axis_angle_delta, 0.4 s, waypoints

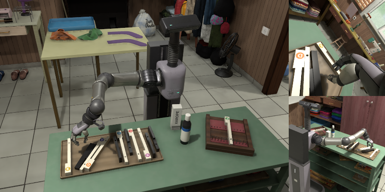R 449 -585 88, 0 1 -100, 13 -99 -1, 21, tips 13 23 105, 20 56 106, 6 56 105, -9 34 55. Base. Camera 1377 -507 945, -81 20 -55, 23 97 2

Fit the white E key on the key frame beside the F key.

position: -2.1 -6.5 -1.6; rotation: -0.05 -0.05 -1.00 6.5; gripper: 2.0; thumb: 0.0 0.0 0.0; index: 0.0 0.0 0.0; middle: 0.0 0.0 0.0; ring: 0.0 0.0 0.0
